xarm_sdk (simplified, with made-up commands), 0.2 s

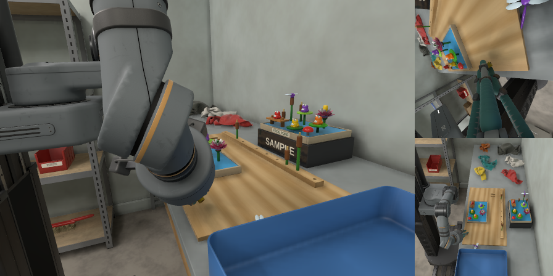R 323 -182 50, 30 69 -66, 39 -72 -58, 16. Base. Camera 220 -595 279, 30 92 -26, 95 -32 -5
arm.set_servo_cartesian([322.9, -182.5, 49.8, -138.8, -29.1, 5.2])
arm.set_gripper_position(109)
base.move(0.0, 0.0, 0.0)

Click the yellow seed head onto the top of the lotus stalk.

arm.set_servo_cartesian([324.1, -182.0, 51.1, -133.0, -28.1, -4.3])
arm.set_gripper_position(83)
base.move(0.0, 0.1, 0.0)
